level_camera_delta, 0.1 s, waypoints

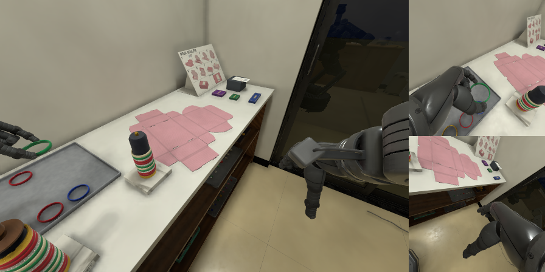R 193 289 217, 0 100 0, 0 0 100, 96, tips 15 -12 123, 21 106 124, 4 106 125, -13 107 122, -28 104 102. L -407 253 296, 50 80 33, 57 -2 -82, 36, tips 15 -13 125, 15 -83 126, 6 -43 69, -10 -41 61, -21 -40 55. Base. Camera 1267, 0 60 80, 100 0 0

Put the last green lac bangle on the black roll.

R500500500500500500500 L567480531500529499486t501497500i500503500m500500500r500500500l500500500 B500500500
